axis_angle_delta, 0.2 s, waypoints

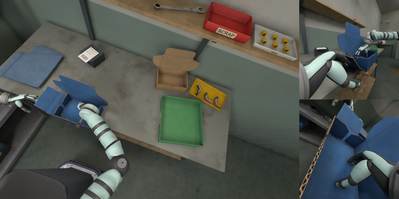R 539 -10 865, 1 0 -100, 50 87 1, 61, tips 16 2 105, 18 77 105, 3 76 105. L 458 229 914, -21 -79 -58, -83 45 -32, 55, tips 12 -6 104, 18 -73 105, 3 -73 105. Base. Camera 336 -354 1757, 43 0 -90, 30 -94 15

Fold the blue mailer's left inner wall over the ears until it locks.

right position: -0.1 -0.2 -1.2; rotation: -0.53 0.79 0.32 0.4; gripper: 6.2; thumb: -0.3 0.0 0.0; index: 0.0 0.0 0.0; middle: 0.0 0.2 0.1
left position: 1.4 -1.8 1.7; rotation: 0.26 -0.82 -0.51 17.0; gripper: 5.5; thumb: 0.0 0.0 0.0; index: 0.0 -0.1 -0.1; middle: 0.0 0.0 0.0
base: 0.0 0.0 0.0
